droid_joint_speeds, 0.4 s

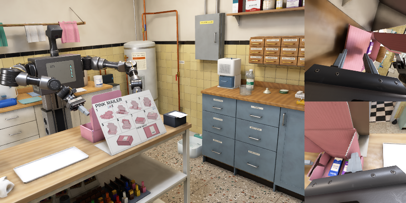R joints 96 29 -109 105 -34 -41 -50, 677 -106 179, 77 28 -57, 34 -94 0, 0. L joints 83 41 -111 77 -17 28 -33, 648 190 71, 22 -76 -61, 0 -62 78, 50. Torso joints 776. Base. Camera 2012 -767 643, -72 64 -28, 68 73 -5

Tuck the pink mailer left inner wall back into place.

[0.00, 0.00, 0.00, 0.00, 0.00, 0.00, 0.00, 1.00, 0.01, 0.01, 0.02, -0.07, 0.00, 0.14, -0.01, 0.42, 0.000, 0.000, 0.000, 0.000]
